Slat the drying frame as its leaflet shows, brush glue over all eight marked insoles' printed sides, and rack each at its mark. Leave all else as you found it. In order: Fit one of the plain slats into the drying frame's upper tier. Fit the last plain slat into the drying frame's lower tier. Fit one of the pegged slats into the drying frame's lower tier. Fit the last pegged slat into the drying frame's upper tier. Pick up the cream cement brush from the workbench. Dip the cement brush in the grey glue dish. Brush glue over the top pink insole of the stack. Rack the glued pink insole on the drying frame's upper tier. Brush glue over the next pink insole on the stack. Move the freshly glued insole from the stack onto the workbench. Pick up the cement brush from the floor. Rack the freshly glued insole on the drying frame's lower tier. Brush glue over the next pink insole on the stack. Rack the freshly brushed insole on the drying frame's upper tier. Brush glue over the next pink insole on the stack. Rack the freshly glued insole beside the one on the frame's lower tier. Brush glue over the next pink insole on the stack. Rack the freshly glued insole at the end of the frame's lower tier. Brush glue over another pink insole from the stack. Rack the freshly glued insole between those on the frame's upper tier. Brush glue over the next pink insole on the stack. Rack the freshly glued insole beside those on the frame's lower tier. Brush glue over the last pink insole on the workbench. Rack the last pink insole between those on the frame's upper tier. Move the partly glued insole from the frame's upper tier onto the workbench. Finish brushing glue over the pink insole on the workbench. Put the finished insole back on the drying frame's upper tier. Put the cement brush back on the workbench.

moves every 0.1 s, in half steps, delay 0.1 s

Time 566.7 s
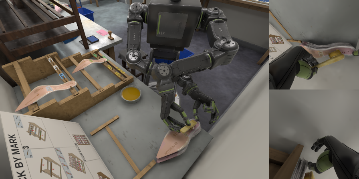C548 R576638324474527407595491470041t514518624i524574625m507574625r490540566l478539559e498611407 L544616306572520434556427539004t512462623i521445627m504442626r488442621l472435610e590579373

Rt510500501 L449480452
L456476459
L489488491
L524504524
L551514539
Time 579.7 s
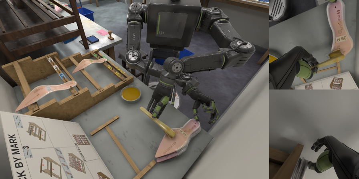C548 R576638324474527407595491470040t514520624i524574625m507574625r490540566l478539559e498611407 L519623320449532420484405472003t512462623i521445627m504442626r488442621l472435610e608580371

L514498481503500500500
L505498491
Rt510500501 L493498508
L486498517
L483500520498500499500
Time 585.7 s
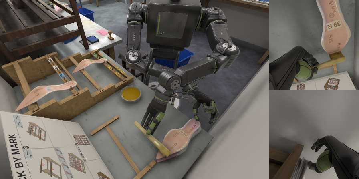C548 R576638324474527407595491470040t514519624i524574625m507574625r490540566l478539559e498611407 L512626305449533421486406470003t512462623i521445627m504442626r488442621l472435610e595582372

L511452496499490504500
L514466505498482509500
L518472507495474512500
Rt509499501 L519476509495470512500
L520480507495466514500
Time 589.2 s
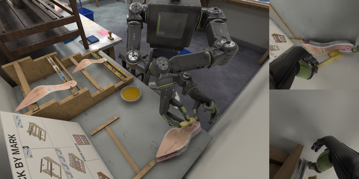C548 R576638324474527407595491471040t514520624i524574625m507574625r490540566l478539559e498611407 L545612311572521434557427539004t513462623i521444627m504442626r488443621l472435610e594580372

L511526509500500506500
L489522491
L464508471
L446490455
L439476452499502502500
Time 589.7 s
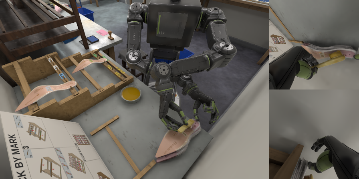C548 R576638324474527407595491470040t514519625i524574625m507574625r490540566l478539559e498611407 L540616306572523434558428538003t512462623i521445627m504442626r488441621l472435610e587582374

L446474458e413472530
Rt509499500 L487486491e482474505
L530502526e555496476
L558518546e591510468
L562516551
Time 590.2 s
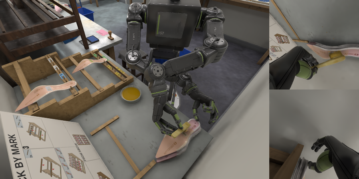C548 R576638324474527407595491470040t514520624i524574625m507574625r490540566l478539559e498611407 L540615306571523433559429538003t512462623i521445627m504442626r488441621l472435610e588578374

L523508520
L471496475
L442484454
L439472455
L464462474
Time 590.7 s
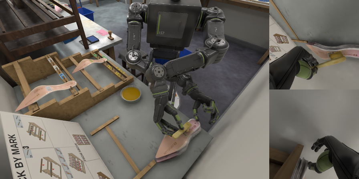C548 R576638324474527407595491470040t514519624i524574625m507574625r490540566l478539559e498611407 L534613301571523434559429538003t512462623i521446627m504442626r488441621l472435610e578578377

L496452499
L510444506500502500500
L506438505501504498500
L495434509504512493500
L491432513508520485500
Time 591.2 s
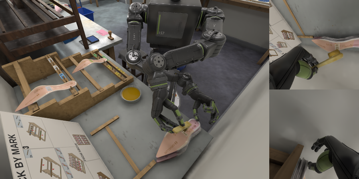C548 R576638324474527407595491470040t514519624i524574625m507574625r490540566l478539559e498611407 L534598301569522431559427535004t513462623i521444627m504442626r488443621l472435610e579570377

L490442515510526479500
L490454515511528478500
L490462515511528478500
L491462513511526478500
Rt510499500 L491462513511526478500
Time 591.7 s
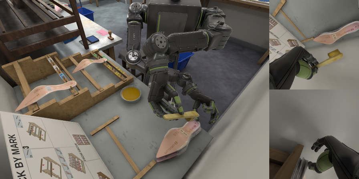C548 R576638324474527407595491470040t514519624i524574625m507574625r490540566l478539559e498611407 L530586304554518418548413512004t513462623i521444627m504442626r488443621l472435610e580563377

L490462515510528479500
L491464516511528481500
L492464515511526481500
L490462515511526478500
L488462514511526478500
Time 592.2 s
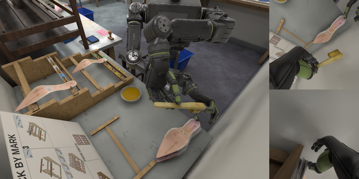C548 R576638324474527407595491470040t514519624i524574625m507574625r490540566l478539559e498611407 L527576308535518408530405492004t513462623i521444627m504442626r488443621l472435610e580556379

L488462514510526479500
L491462513510528479500
L491464513513528479500
L491462513513526479500
L489462512510526479500
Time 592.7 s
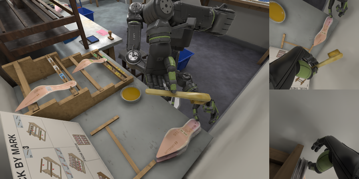C548 R576638324474527407595491470040t514519624i524574625m507574625r490540566l478539559e498611407 L523567311515524404506403476004t513462623i521444627m504442626r488443621l472435610e577550382

Rt510500501 L489462512510528479500
L491464513510526479500e479472524
L492464512509524481500e478472526
L492472509508520485500
L496484505505512491500
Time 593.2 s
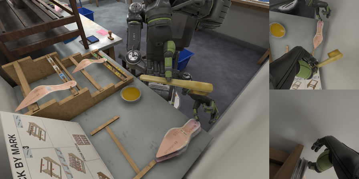C548 R576638324474527407595491470040t514520625i524574625m507574625r490540566l478539559e498611407 L520558314498532405483407469004t513462623i521444627m504442626r488443621l472435610e572543387

Rt509499500 L499490504502506494500
L500492503501504496500
L500494503
L500496503
hold
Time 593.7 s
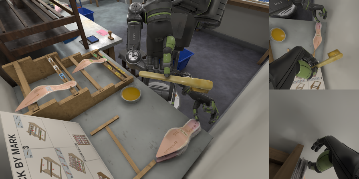C548 R576638324474527407595491470040t514520624i524574625m507574625r490540566l478539559e498611407 L519556314496534406478408468004t513462623i521444627m504442626r488443621l472435610e570543389

hold
Rt509498500
hold
R497496500
R497484500
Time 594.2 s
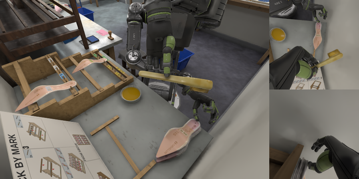C548 R576637324474528407595491470040t515519624i524574625m507574625r490540566l478539559e498611407 L519556314496533406478408468004t513462623i521444627m504442626r488443620l472435610e570543389

R497482500
Rt504499500
R500496503t501500500
Rt499500500
Rt498500500
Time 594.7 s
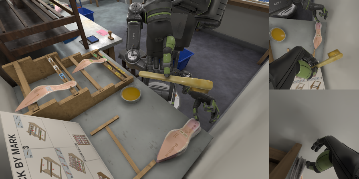C548 R576635324474528408595490470041t521518624i524574625m507574625r490540566l478539559e497610406 L519556314496534406478408468004t513462623i521444627m504442626r488443620l472435610e570543389

Rt497500500
Rt496501500
R499498504t496501500
hold
Rt498500500
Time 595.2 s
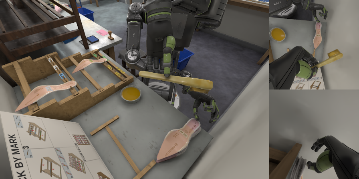C548 R575636324474528408595490470040t516519624i524574625m507574625r490540566l478539559e497610407 L519556314496534406478408468004t513462623i521444627m504442626r488443620l472435610e570543389

hold
hold
R502494501t500499500i500501500m500501500
R503484503t500488500i500512500m500512500
R503474505
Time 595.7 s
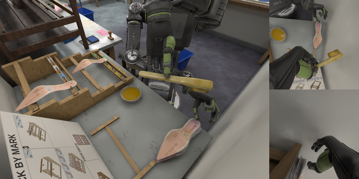C548 R576634324474528408595490470045t515517624i524577625m507577625r490540566l478539559e497609406 L519556314496534406478408468004t513462623i521444627m504442626r488443620l472435610e570543389

R499476504505502497500
R494480500512506495500
R490480496521510492500
R487476497525512490500
R486474495527514487500
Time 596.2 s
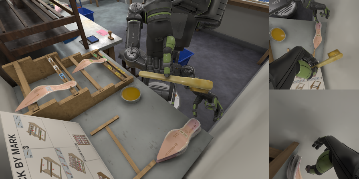C548 R573629324470542414592489462064t515507624i524586625m507586625r490540566l478539559e496604404 L519556314496534406478408468004t513462623i521444627m504442626r488443620l472435610e570543389

R484474494527514487500e502464486
R482476493527514487500e500454484
R482478493527514487500e500448484
R481482491529514488500e502446486
R481486489529514488500e505452488
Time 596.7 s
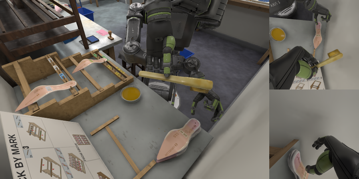C548 R568625322466567434585491448064t515507624i524586625m507586625r490540566l478539559e497592400 L519556314496534406478408468004t513462623i521444627m504442626r488443620l472435610e570543389

R479486484529516485500e507462492
R478490483529514485500e508466494
R475494480527514487500e511464494
R475496480527514487500e515472495
R476496482526514488500e518478497
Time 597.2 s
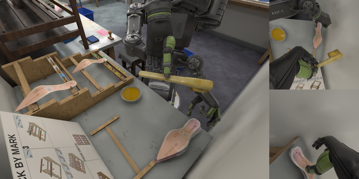C548 R562624317468586459575497434064t515507624i524586625m507586625r490540566l478539559e499582398 L519556314496534406478408468004t513462623i521444627m504442626r488443620l472435610e570543389

R478494483525512490500e520474499
R482496487519510490500
R491496492511506494500 L500498503500502500500
R496498499505502497500
L502498504
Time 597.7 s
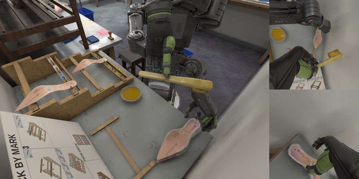C548 R558624315472593475570503429064t515507624i524586625m507586625r490540566l478539559e503579398 L519556314495534406478408468004t513462623i521444627m504442626r488443620l472435610e570543389

L502498504
hold
hold
hold
hold
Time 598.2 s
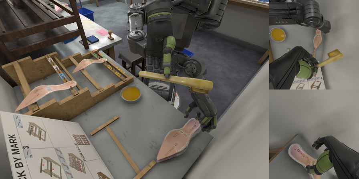C548 R558624315472593475570503429064t515507624i524586625m507586625r490540566l478539559e503579398 L519556314495534406478408468004t513462623i521444627m504442626r488443620l472435610e571543389

hold
hold
hold
hold
hold
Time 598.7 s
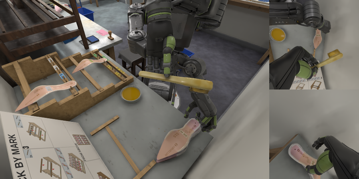C548 R558624315472593475570503429064t515507624i524586625m507586625r490540566l478539559e503579398 L519556314495534406478408468004t513462623i521444627m504442626r488443620l472435610e571543389

hold
hold
hold
hold
hold
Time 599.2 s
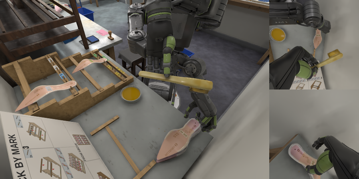C548 R558624315472593475570503429064t515507624i524586625m507586625r490540566l478539559e503579398 L519556314495534406478408468004t513462623i521444627m504442626r488443620l472435610e571543389

hold
hold
hold
hold
hold
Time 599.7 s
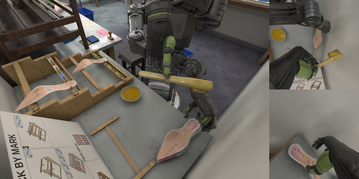C548 R558624315472593475570503429064t515507624i524586625m507586625r490540566l478539559e503579398 L519556314495534406478408468004t513462623i521444627m504442626r488443620l472435610e571543389

hold
hold
hold
hold
R493514496499504502500
